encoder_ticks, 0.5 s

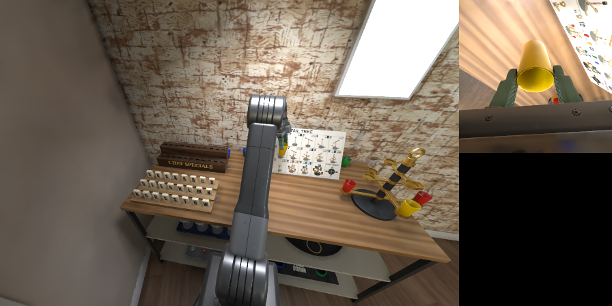R joints 5 50 48 -16 90 116, 670 -179 1027, -16 -27 -95, 87 -50 -1, 46. Torso joints 429. Base. Head 9 36. Camera -80 13 1487, 80 12 -58, 15 -99 0
2104,2621,2590,1860,3073,3367,46,429,0,0,2048,2145,2452

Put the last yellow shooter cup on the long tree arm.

2104,2621,2590,1860,3073,3367,41,429,-3,-155,2049,2145,2452
